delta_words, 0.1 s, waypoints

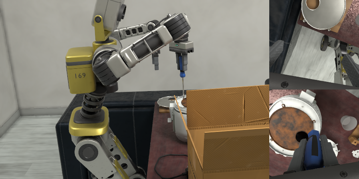R 180 498 1673, 2 100 -2, -58 3 81, 24. L 73 576 2019, 0 100 0, 6 0 -100, 110. Base. Camera 817, -2 33 94, 100 7 0

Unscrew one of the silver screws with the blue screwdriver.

R down 4 near 2 ccw 28 close 24 L right 1 B500500500
